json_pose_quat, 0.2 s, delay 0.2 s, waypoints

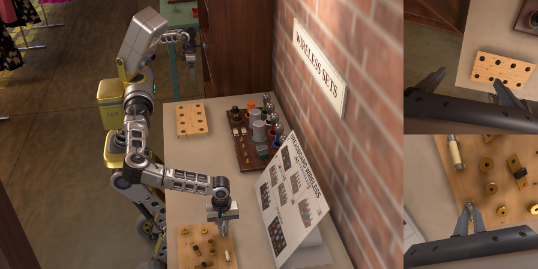R 325 -569 29, 0 0 -100, -100 0 0, 12. L 290 370 192, 0 0 -100, 0 -100 0, 110. Base. Camera 241 -1636 1216, 3 82 -58, 99 -9 -7
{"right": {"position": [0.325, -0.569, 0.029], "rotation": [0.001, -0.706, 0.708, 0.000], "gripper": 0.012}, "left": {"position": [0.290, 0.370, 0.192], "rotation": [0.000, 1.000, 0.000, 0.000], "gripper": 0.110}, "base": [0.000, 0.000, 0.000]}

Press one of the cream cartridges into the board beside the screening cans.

{"right": {"position": [0.330, -0.553, 0.056], "rotation": [-0.001, -0.705, 0.710, 0.004], "gripper": 0.000}, "left": {"position": [0.291, 0.369, 0.192]}, "base": [0.001, 0.000, 0.000]}
